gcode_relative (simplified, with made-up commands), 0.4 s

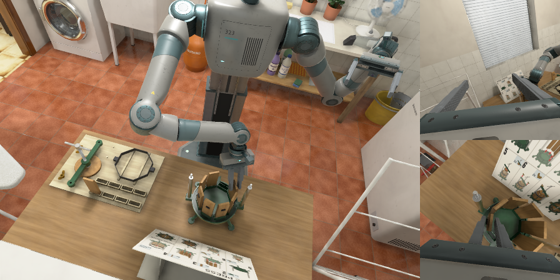R 531 51 173, 35 12 -93, 32 -95 0, 26. L 322 433 605, 87 -49 -7, -49 -86 -16, 128. Base. Camera 1039 -125 1148, -60 4 -80, -7 99 11

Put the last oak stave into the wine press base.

T1 G91 G1 X0.5 Y-6.2 Z46.9 A0.3 B-0.4 C1.8 S26.0
